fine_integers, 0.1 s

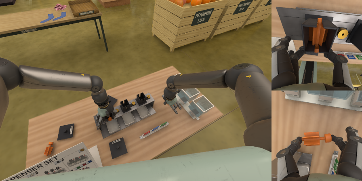R 542 -330 94, 19 -28 -94, -84 -55 -1, 79, tips 0 -51 145, 23 84 142, 0 45 146, -23 86 141. L 441 122 163, -13 -4 -99, 35 -94 0, 23, tips 0 20 145, 23 -78 145, 0 -21 146, -23 -78 145. Base. Camera 130 -11 864, 59 -7 -80, -12 -99 0
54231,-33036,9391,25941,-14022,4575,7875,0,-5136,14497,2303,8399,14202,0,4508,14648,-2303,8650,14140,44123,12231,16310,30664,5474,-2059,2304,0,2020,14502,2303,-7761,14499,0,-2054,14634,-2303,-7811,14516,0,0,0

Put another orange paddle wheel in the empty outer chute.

54489,-30116,14682,25515,-14502,4532,6390,0,-2827,14321,2303,7856,14430,0,1209,14048,-2303,8503,14237,44125,12173,16444,30659,5474,-2062,2559,0,2320,14502,2303,-7770,14491,0,-2254,14634,-2303,-7827,14519,0,0,-2
